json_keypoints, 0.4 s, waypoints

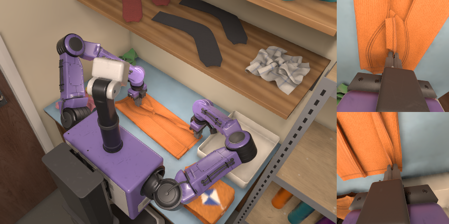R 495 -82 24, 0 0 -100, 100 -4 0, 5. L 443 278 36, 0 0 -100, -100 0 0, 4. Base. Camera -269 -476 1189, 51 39 -76, 65 -76 4
{"right": {"points": [494.9, -82.2, 144.0, 483.1, -81.4, 24.0, 507.7, -82.4, 24.1]}, "left": {"points": [443.0, 278.5, 155.9, 430.8, 278.5, 35.9, 455.3, 278.5, 35.9]}, "base": [0.0, 0.0, 0.000]}

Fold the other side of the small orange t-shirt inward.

{"right": {"points": [493.4, -82.3, 141.5, 480.6, -81.5, 21.4, 507.0, -82.4, 21.5]}, "left": {"points": [436.4, 279.4, 149.6, 423.4, 279.4, 29.6, 449.2, 279.4, 29.5]}, "base": [0.1, 0.0, 0.000]}
